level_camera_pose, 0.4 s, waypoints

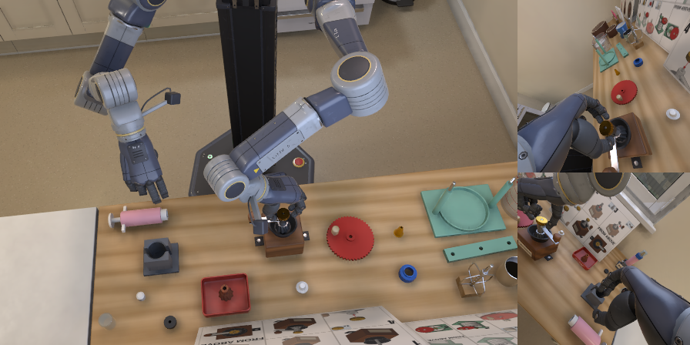R -242 933 534, 0 100 0, 32 0 -95, 33, tips 15 23 124, 24 70 125, 7 70 125, -10 40 66, -21 39 60. L 37 988 491, 0 100 0, -93 0 -37, 32, tips 15 -23 124, 24 -70 125, 6 -71 125, -10 -40 66, -22 -39 59. Base. Camera 1929, -2 85 52, 100 2 0
R440733383500600500532500405033t500500500i500500500m500500500r500500500l500500500 L509747373500600500407500463032t500500500i500500500m500500500r500500500l500500500 B500500500

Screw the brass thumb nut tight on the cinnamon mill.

R440733384500600500532500405033i500501500 L509747373500600500409500457032i500501500
